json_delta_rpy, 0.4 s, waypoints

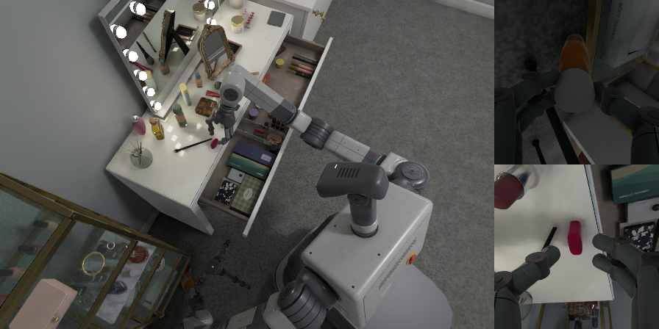R 767 50 819, 2 36 -93, -99 -14 -8, 33, tips 0 -26 145, 12 24 146, -12 24 146. L 465 577 147, 65 -4 -76, 74 27 61, 28, tips 0 22 145, 12 -23 146, -12 -22 146. Camera 346 321 1727, 26 -28 -92, -69 -72 2

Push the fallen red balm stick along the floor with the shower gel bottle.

{"right": {"position": {"x": 0.1, "y": 0.1, "z": 0.0}, "thumb": {"thumb_x": 0.0, "thumb_y": 0.1, "thumb_z": -0.3}, "index": {"index_x": 0.0, "index_y": 0.9, "index_z": -0.3}, "middle": {"middle_x": 0.0, "middle_y": 0.9, "middle_z": -0.3}}, "left": {"position": {"x": 1.2, "y": -9.9, "z": 0.8}, "rotation": {"roll": 0.8, "pitch": 0.7, "yaw": -4.1}, "grip": 0.10, "thumb": {"thumb_x": 0.0, "thumb_y": -27.3, "thumb_z": -12.9}, "index": {"index_x": 0.0, "index_y": 22.6, "index_z": -8.5}, "middle": {"middle_x": 0.0, "middle_y": 22.6, "middle_z": -8.7}}}
